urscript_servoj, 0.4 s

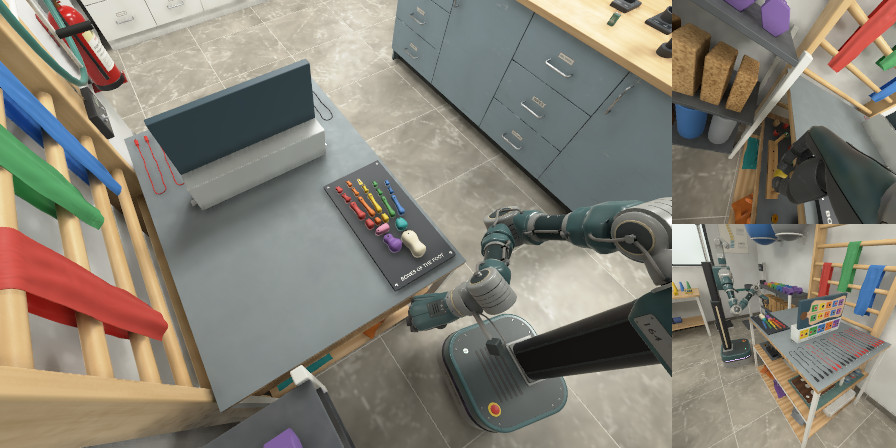R joints 4 33 -15 135 13 -95 41, 433 -184 859, 2 2 -100, 98 -19 2, 2, tips 14 33 125, 16 57 126, 6 44 70, -10 41 62, -21 40 57. Torso joints 677. Base. Camera 666 -88 1692, -13 -46 -88, -95 31 -2
servoj([0.0751, 0.5808, -0.2549, 2.3538, 0.2256, -1.6577, 0.7226])
rq_move(249)
set_thumb([0.014, 0.033, 0.125])
set_index([0.016, 0.057, 0.126])
set_middle([0.006, 0.044, 0.070])
set_ring([-0.010, 0.041, 0.062])
set_little([-0.021, 0.040, 0.057])
set_torso([0.677])
set_base([0.000, 0.000, 0.0000])

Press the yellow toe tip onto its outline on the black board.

servoj([-0.0408, 0.7391, 0.0384, 2.3440, 0.5085, -1.5510, 0.5971])
rq_move(255)
set_thumb([0.015, 0.038, 0.124])
set_index([0.016, 0.054, 0.125])
set_little([-0.021, 0.039, 0.057])
set_base([0.000, 0.000, -0.0001])
